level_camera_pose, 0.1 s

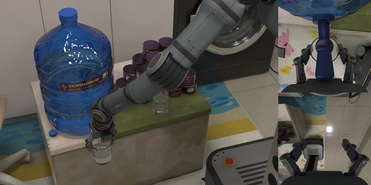R 524 780 1742, 0 100 0, 96 0 27, 106. L -157 1163 1121, -11 97 24, 90 -1 44, 78. Camera 1581, -1 63 77, 100 2 0
R631695686500600500596500527106 L461791530489597524590499544078

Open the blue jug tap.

L461790530489597524590499544068
